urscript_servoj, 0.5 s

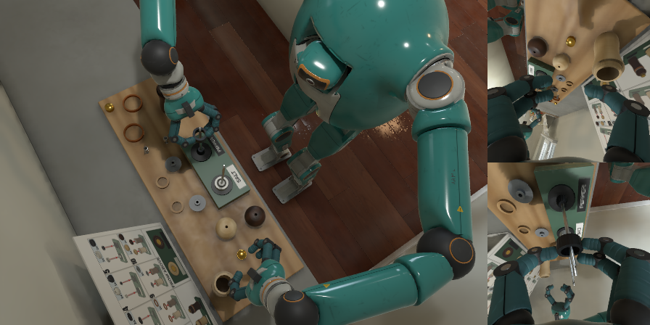R joints 111 51 -98 94 131 -50 -130, 470 -3 154, -11 50 -86, -99 0 12, 27, tips 0 -23 130, 12 24 131, -12 19 130. L joints 76 73 -56 74 -62 84 40, 538 305 164, -1 -50 -86, 92 34 -20, 43, tips 0 31 130, 12 -29 131, -12 -29 130. Torso joints 467. Base. Camera 647 326 1010, -25 -24 -94, -84 54 9
servoj([1.9354, 0.8976, -1.7181, 1.6460, 2.2902, -0.8692, -2.2709]) # right
rq_move(201) # right
set_thumb([0.000, -0.023, 0.130]) # right
set_index([0.012, 0.024, 0.131]) # right
set_middle([-0.012, 0.019, 0.130]) # right
servoj([1.3293, 1.2681, -0.9706, 1.2941, -1.0890, 1.4622, 0.7054]) # left
rq_move(169) # left
set_thumb([0.000, 0.031, 0.130]) # left
set_index([0.012, -0.029, 0.131]) # left
set_middle([-0.012, -0.029, 0.130]) # left
set_torso([0.467])
set_base([0.000, 0.000, 0.0000])

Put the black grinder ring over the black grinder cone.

servoj([1.8101, 0.8314, -1.7671, 1.6123, 2.2154, -0.7492, -2.3113]) # right
rq_move(231) # right
set_thumb([0.000, -0.019, 0.128]) # right
set_index([0.012, 0.018, 0.129]) # right
set_middle([-0.012, 0.018, 0.129]) # right
servoj([1.3321, 1.2722, -0.9684, 1.2986, -1.0880, 1.4628, 0.7077]) # left
rq_move(168) # left
set_index([0.012, -0.030, 0.130]) # left
set_torso([0.466])
